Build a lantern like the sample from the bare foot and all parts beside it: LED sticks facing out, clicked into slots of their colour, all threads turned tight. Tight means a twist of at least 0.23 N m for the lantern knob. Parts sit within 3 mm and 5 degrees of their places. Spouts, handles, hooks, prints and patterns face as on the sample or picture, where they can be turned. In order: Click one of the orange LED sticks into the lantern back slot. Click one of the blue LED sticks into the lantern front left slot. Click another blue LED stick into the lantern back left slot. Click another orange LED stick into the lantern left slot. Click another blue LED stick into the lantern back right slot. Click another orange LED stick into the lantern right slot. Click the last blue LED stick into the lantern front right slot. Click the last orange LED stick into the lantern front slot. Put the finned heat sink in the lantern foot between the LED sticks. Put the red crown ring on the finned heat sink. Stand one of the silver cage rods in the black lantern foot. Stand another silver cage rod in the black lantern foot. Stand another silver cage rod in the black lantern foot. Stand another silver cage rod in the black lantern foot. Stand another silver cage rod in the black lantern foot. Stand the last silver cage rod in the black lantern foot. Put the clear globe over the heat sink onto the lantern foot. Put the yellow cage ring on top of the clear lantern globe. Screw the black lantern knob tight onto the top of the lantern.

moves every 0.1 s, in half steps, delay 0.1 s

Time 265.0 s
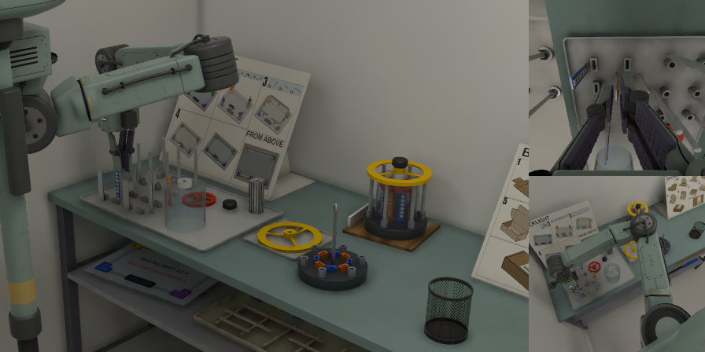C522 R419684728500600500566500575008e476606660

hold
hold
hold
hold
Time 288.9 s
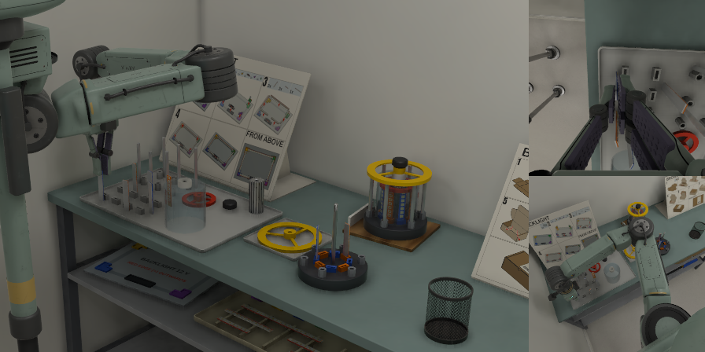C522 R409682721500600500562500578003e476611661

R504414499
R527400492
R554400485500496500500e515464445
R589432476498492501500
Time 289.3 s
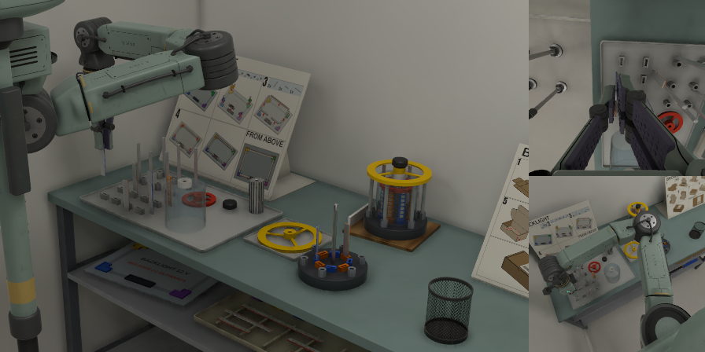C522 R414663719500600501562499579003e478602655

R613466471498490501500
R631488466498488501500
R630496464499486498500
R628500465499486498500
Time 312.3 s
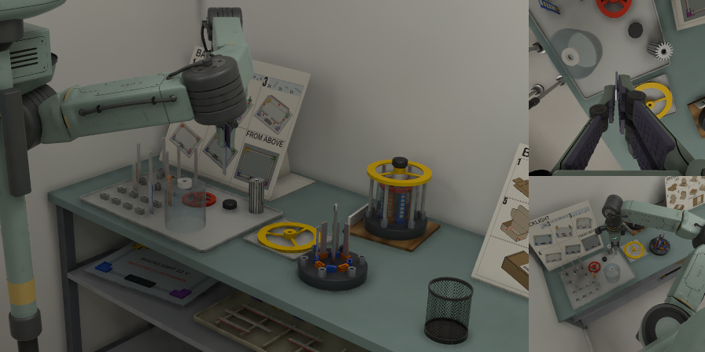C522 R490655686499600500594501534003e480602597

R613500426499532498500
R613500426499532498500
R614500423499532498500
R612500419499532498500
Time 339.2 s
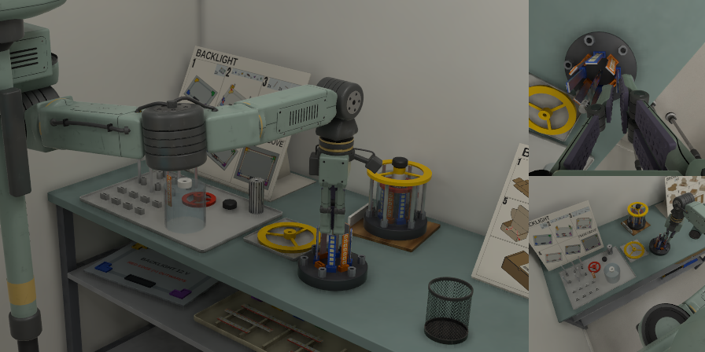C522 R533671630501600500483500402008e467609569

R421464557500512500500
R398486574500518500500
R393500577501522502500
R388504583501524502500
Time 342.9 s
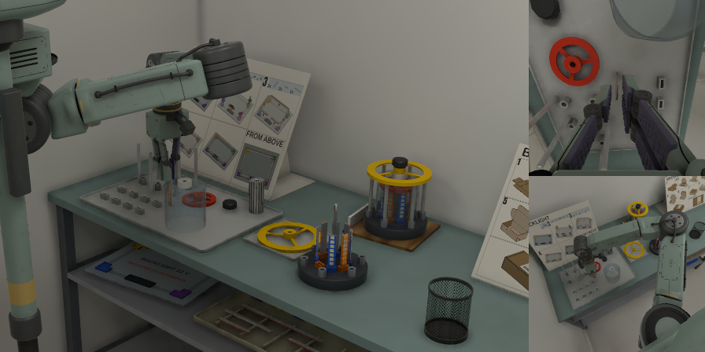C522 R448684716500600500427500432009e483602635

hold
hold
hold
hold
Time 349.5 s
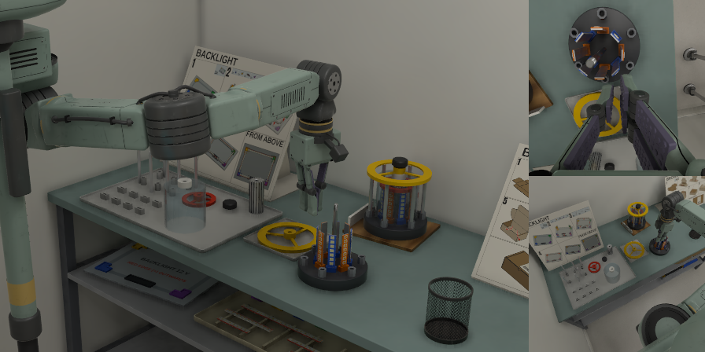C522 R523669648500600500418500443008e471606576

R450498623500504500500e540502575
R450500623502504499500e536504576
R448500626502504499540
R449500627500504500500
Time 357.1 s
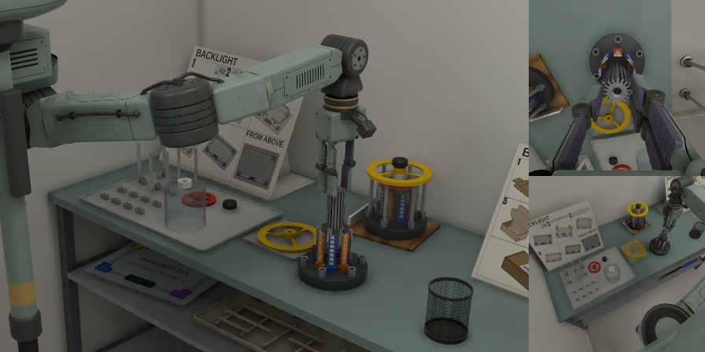C522 R537660637500600500420500440032e471606576

R499562498
R497554499
R500540500e504526499
R500526500
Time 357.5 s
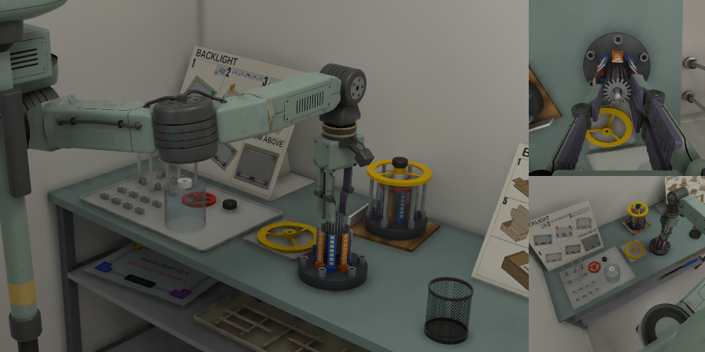C522 R536672637500600500420500440032e471612575

R500518500
hold
hold
R500498500
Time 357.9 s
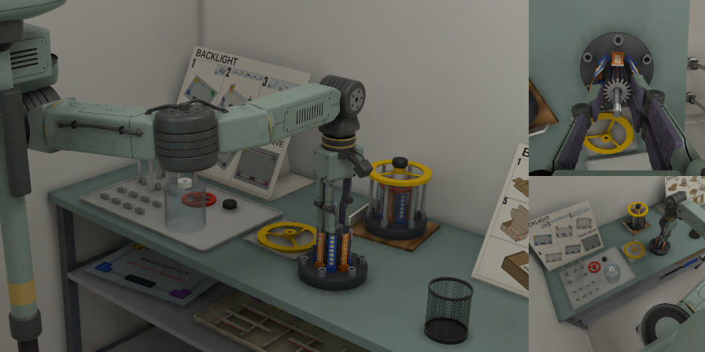C522 R536675637500600500420500440032e471613574

hold
R500500500500500500510
hold
hold
hold
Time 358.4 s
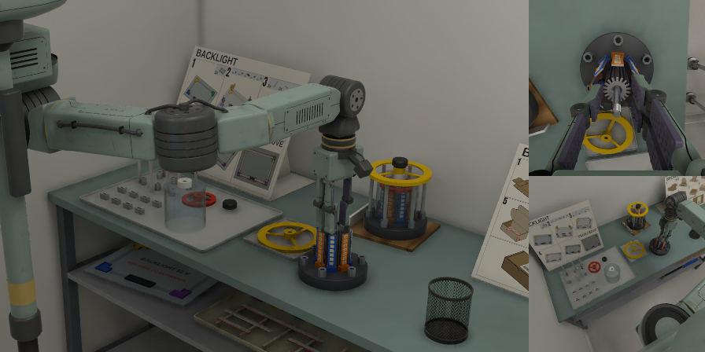C522 R536675637500600500420500440041e471613574

R500498500
R500486500
R497472503
R485456517
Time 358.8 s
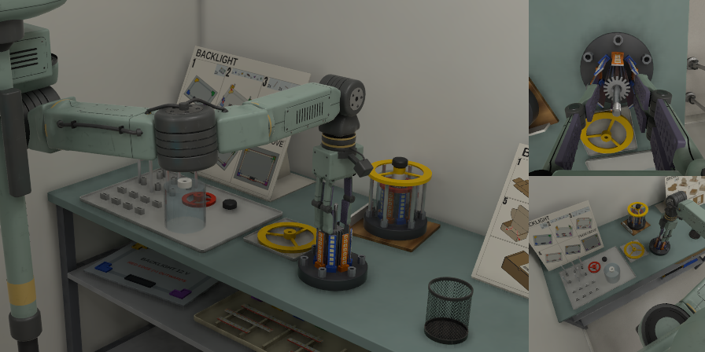C522 R536674637500600500420500440043e471612575

R469450536
R445470569500498500500
R424500592
R413522605501496502500
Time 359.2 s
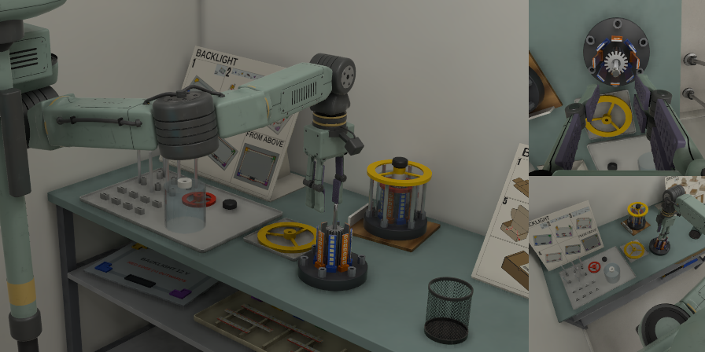C522 R526667649501600500420500440043e472608577

R411524606501496502500
R411524606501496502500e525508548
R415522602500496500497e528512554
R414524605
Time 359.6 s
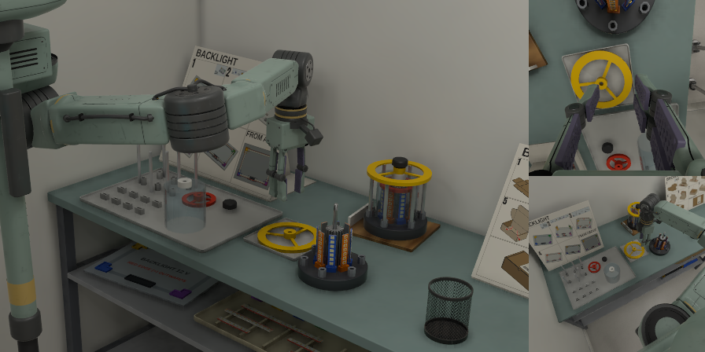C522 R508672671500600500422500437043e477609587

R415522602500496500500
R412524604501496502500
R412524604501496502500
R414524603503496501500
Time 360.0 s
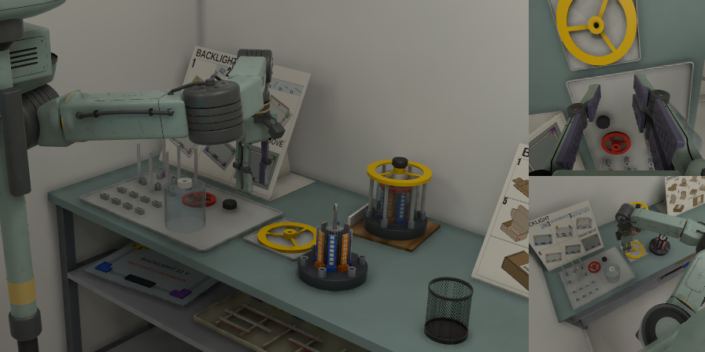C522 R492676690500600499423499436040e483610603

R415522602502496499500
R417522599e511514603
R423520595501496502500e505516599
R435518579e500516586
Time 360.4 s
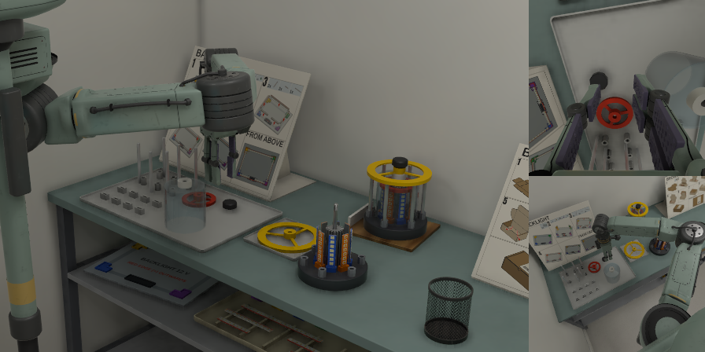C522 R475681711500600499425500434040e485612624

R446514564e497510568
R463510543502500499500e496506545
R477506528e496504529
R489502515e499504513
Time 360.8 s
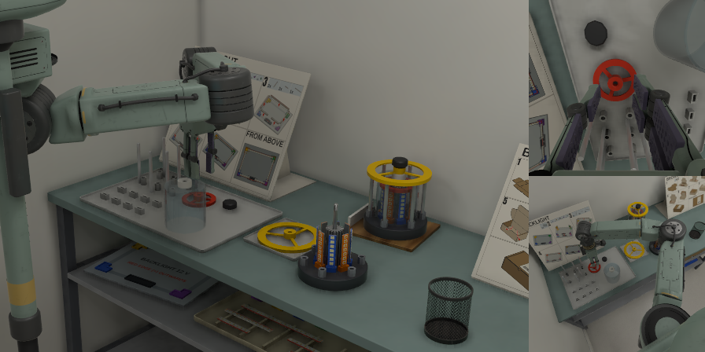C522 R465683723500600500426500433040e484614635

hold
hold
hold
R502512499
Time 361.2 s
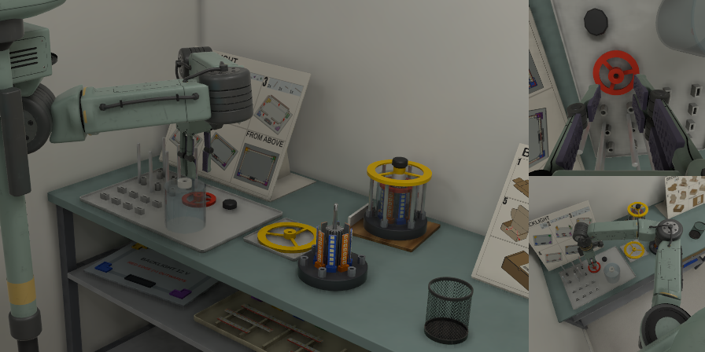C522 R464684724500600500426500433040e484614636

R504524499
R504542499
R502552499
R500552500
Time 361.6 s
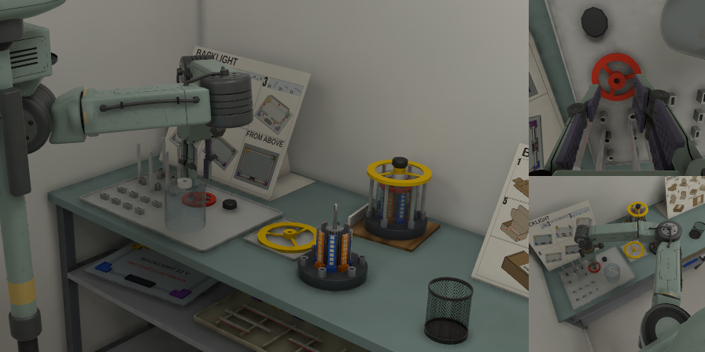C522 R465691724500600500426500433040e485618636

R500542500
R500528500
R499518498
R499510498
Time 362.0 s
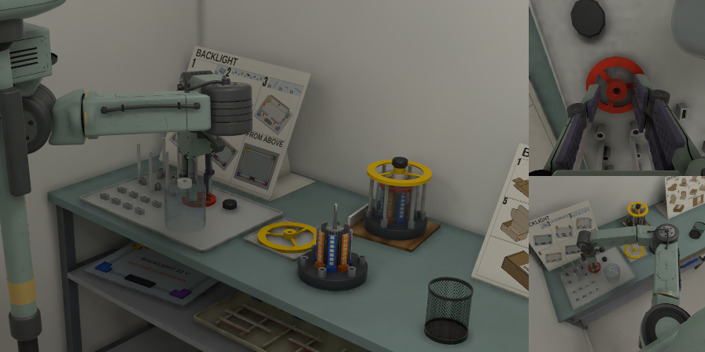C522 R465698724500600500426500433040e485621637

hold
R500500500
R500498500500500500478
hold
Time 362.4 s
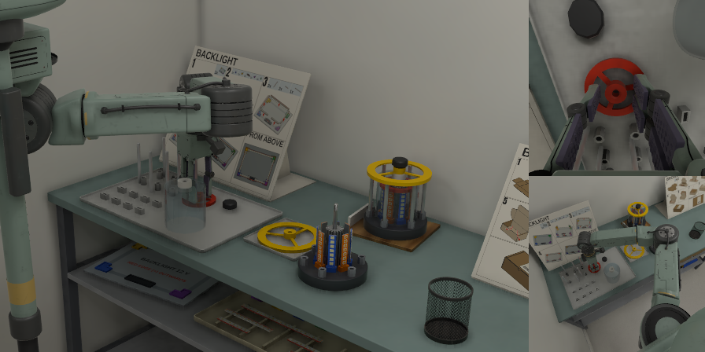C522 R465698723500600500426500433039e485621637

hold
hold
hold
hold
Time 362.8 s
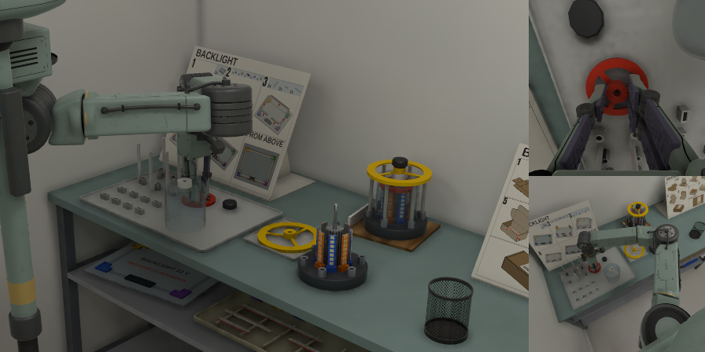C522 R465698723500600500426500433025e485621637

R500500500500500500492
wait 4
R500488500
R502470499
R513448490
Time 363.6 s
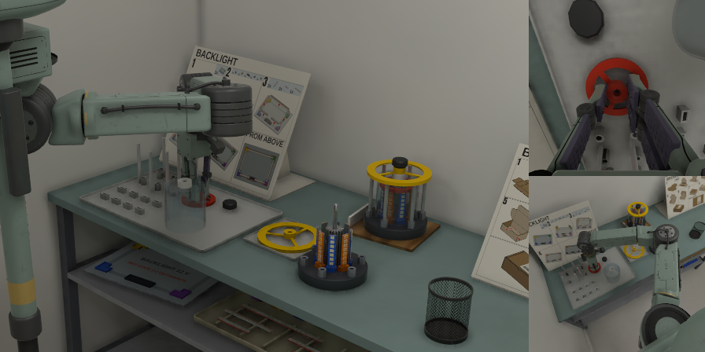C522 R465695723500600500426500433024e485620636

R529434476500498500500
R557436454500492500500
R581446432498484501500
R595454420498478501500e500484408
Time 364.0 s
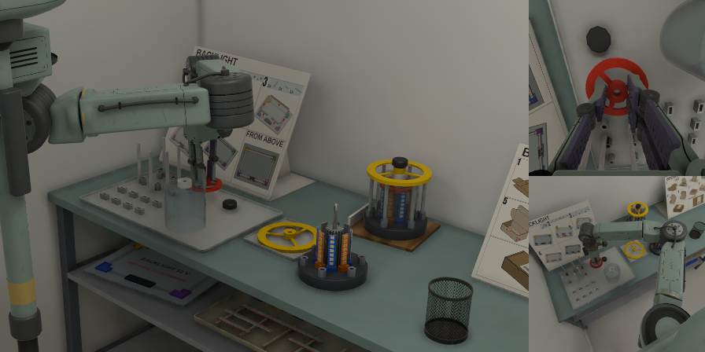C522 R473684717500600500429500430024e485613625

R595458420500476500500
R597458414500474500500
R595458413499474498500
R589460414499474498500
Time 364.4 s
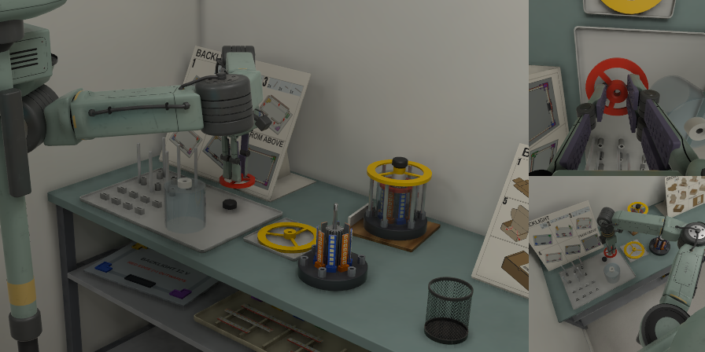C522 R493675699499600501442500419024e484610607

R586460408497474499500
R581460406498474501500
R581458399500474500500
R574458398500474500500e478496440
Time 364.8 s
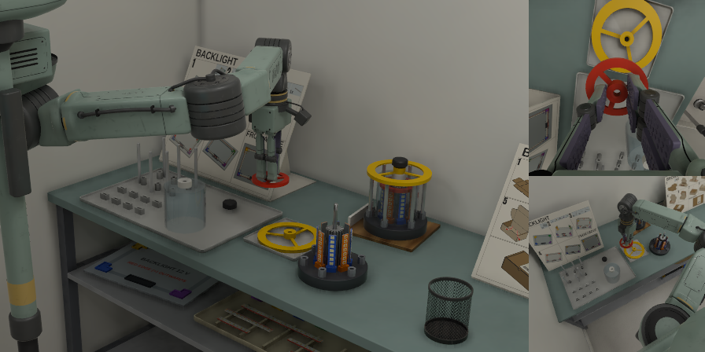C522 R510667681500600500458500409024e480607593

R570458395499474498500
R564460395498474501500
R563460393498474501500
R561462394498476501500
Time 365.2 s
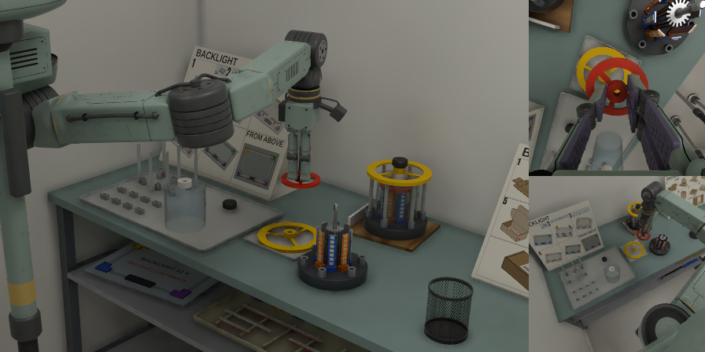C522 R524658659499600500475500403024e475606582

R556468403499482498500
R546488420499488498500
R535508437499492498500
R520524464
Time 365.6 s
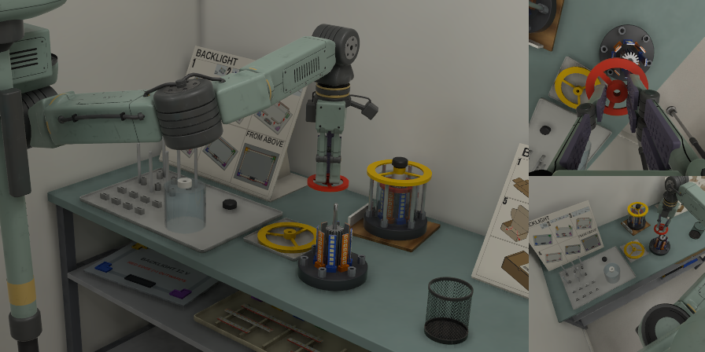C522 R535654639500600501487501401024e471605576

R511524485
R503516497
hold
hold
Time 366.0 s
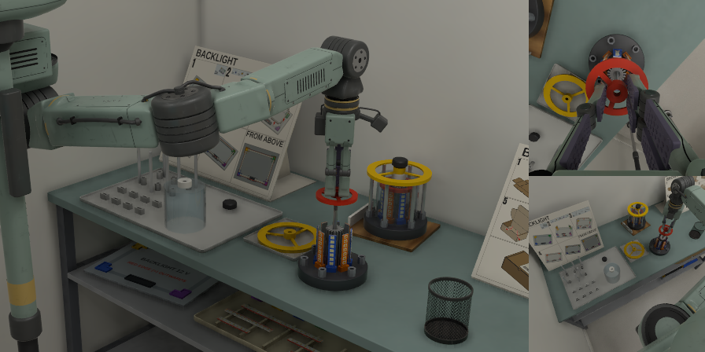C522 R537657637500600500488500401024e471607576

hold
R499510503
R499520503
R499522503
R500518500
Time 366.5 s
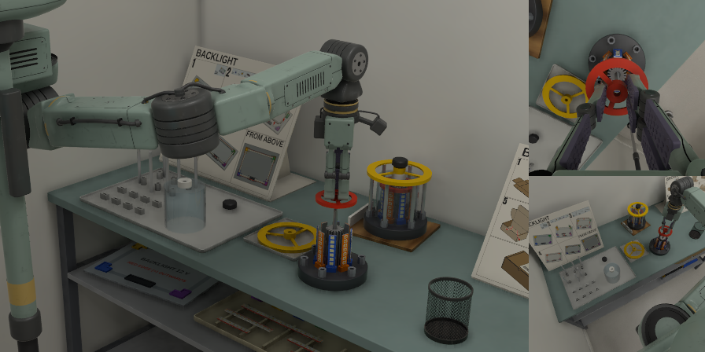C522 R537660637500600500488500401024e471608575

R500516500
R500514500
R500508500
hold
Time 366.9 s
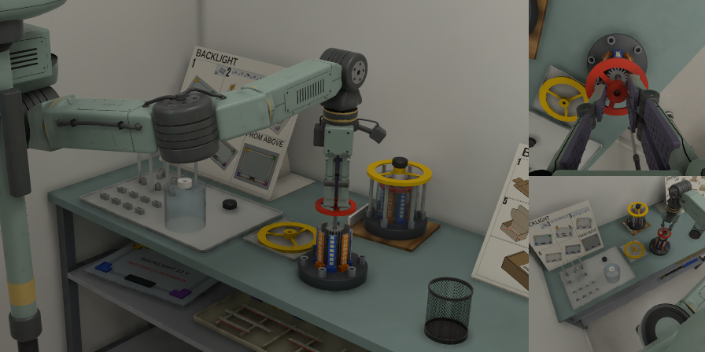C522 R537663637500600500488500401024e471610575

hold
R500510500
R500522500
R500536500
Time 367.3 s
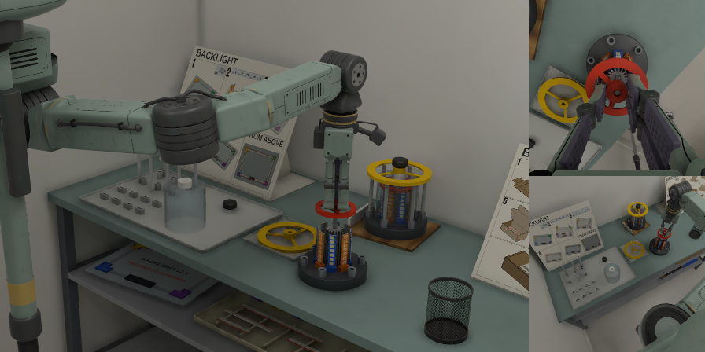C522 R537665637500600500488500401024e471611575

R500542500
R500538500
R498526501
R498518501
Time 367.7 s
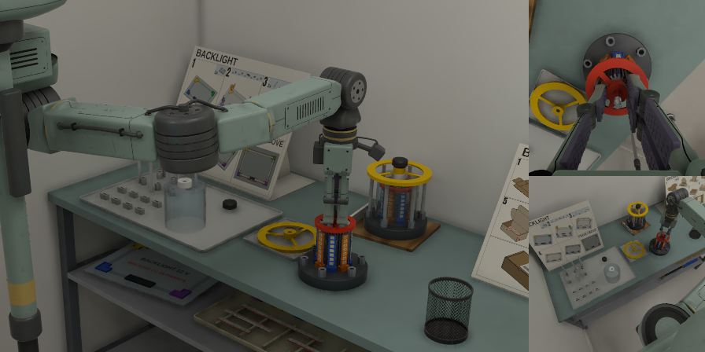C522 R537673637500600500487500401024e471614574

R500514500
hold
hold
R500502500500500500510
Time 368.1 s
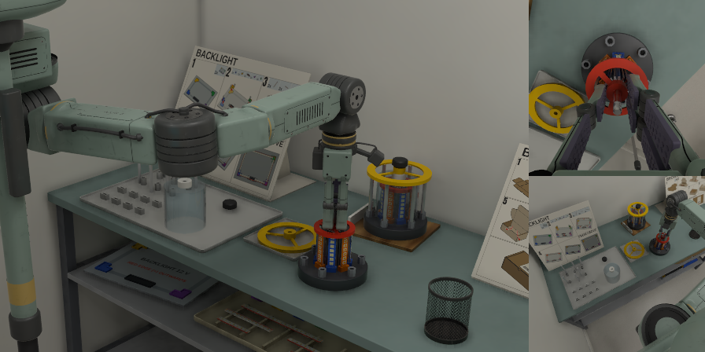C522 R537674637500600500487500401024e471615574

hold
hold
hold
R500496500
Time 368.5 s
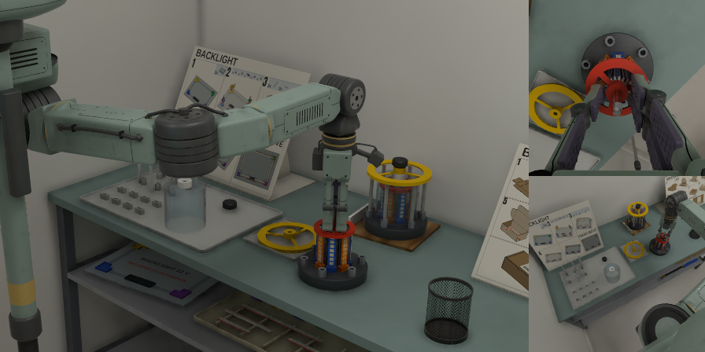C522 R537675637500600500488500401034e471615574

R500484500
R499466503
R491440514500502500500
R478428530
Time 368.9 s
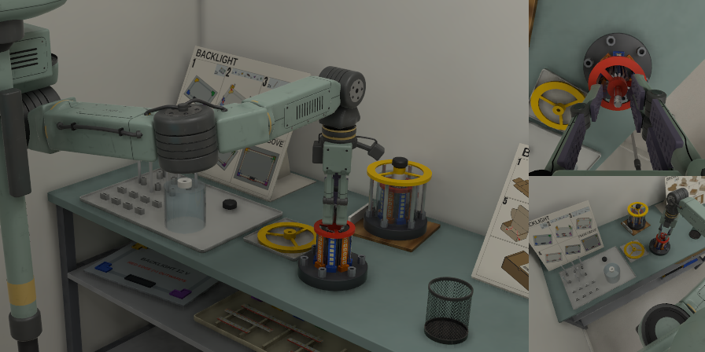C522 R536668638500600500487500401034e471612575

R453442566500508500500e507474519
R430472596499514503500
R419492616501516502500
R417500617500518500500
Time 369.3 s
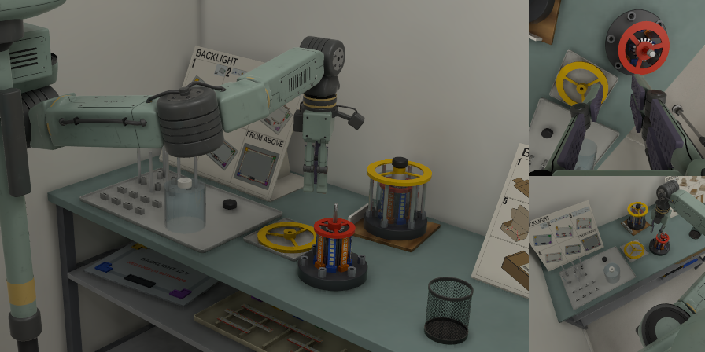C522 R524660656500600500479500402034e474607580

R418502614500520500500
R418504618501522502484
R417504617501522502500
R416504615500520500500
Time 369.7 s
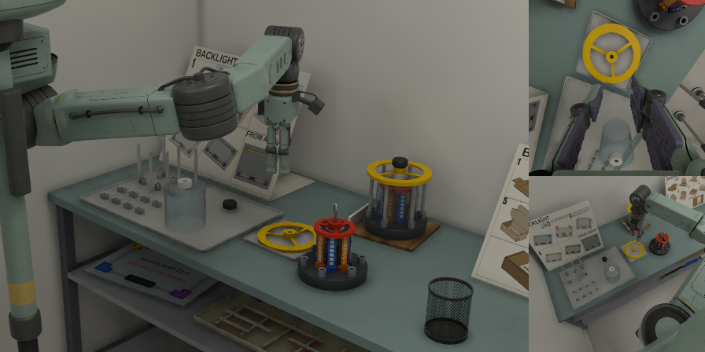C522 R507660679500600500465500406034e479604593

R415502617502520499500e524498587
R419502616502520499500e520498593
R417504617503520501500
R417504617501520502500
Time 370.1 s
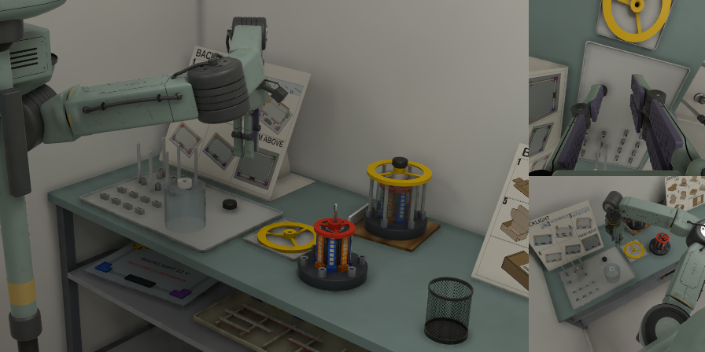C522 R487661706500600500451500413025e483603613

R419502616500522500500
R419502616502522499500
R418502614502518499500
R423502605503516501500
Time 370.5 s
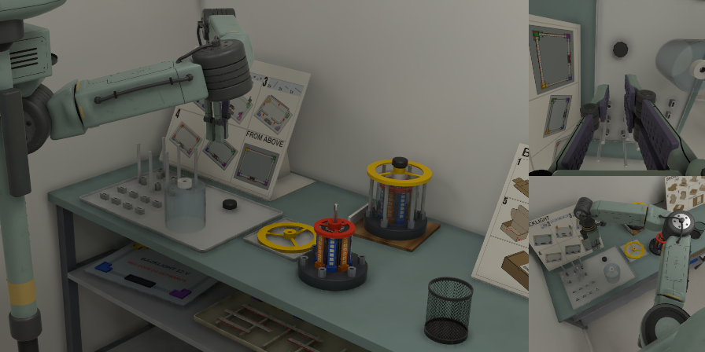C522 R471662730500600499439499421018e482601637

R436502590
R451502571502506499500
R464500551
R478500532e490506530
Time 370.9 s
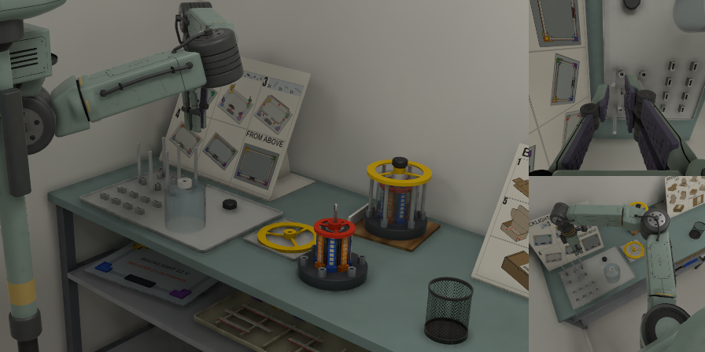C522 R461662742500600499436500423018e477601654

R491500514e497510514
hold
R500500500
hold
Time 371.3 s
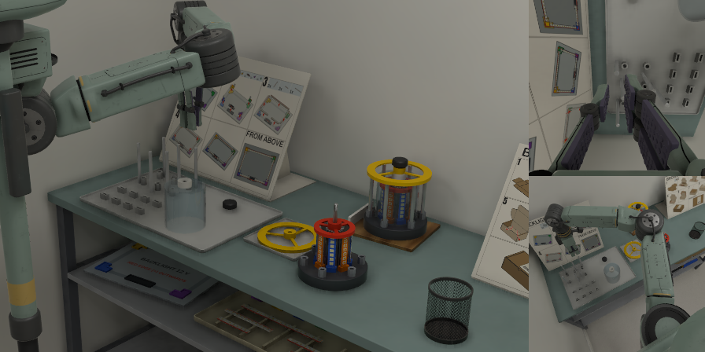C522 R460662744500600500436500423018e477602656

R500502500
R502514499
R501530497
R501550497
R500562500
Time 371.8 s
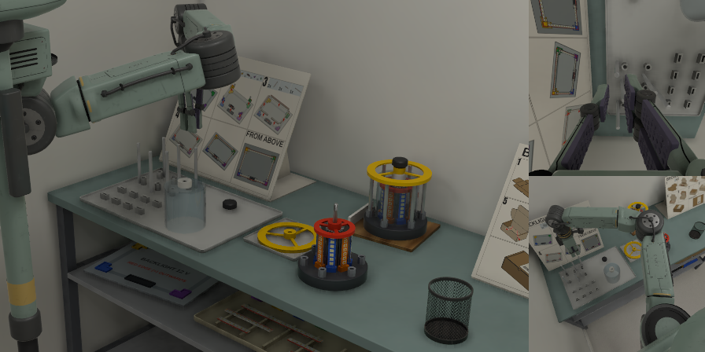C522 R460666744500600500436500423018e478604655

R500560500
R500550500
R500532500
R500520500
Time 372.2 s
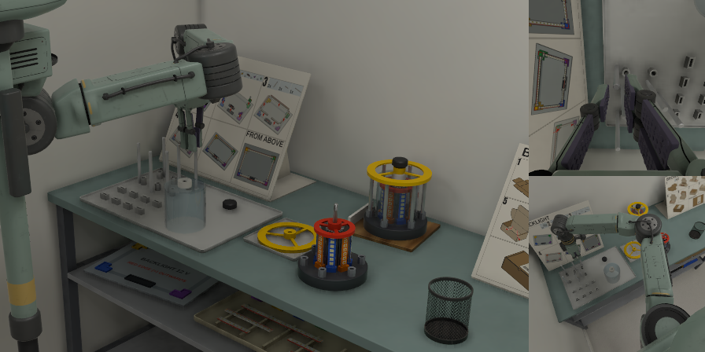C522 R460677744500600500436500423018e478609656

hold
hold
hold
R500500500500500500481
hold
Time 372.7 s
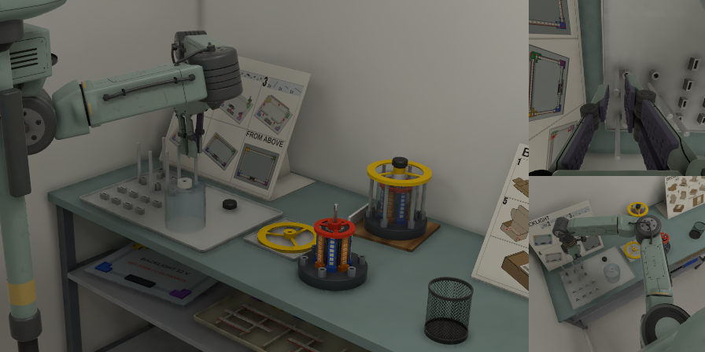C522 R460679744500600500436500423018e478610656

hold
hold
hold
hold
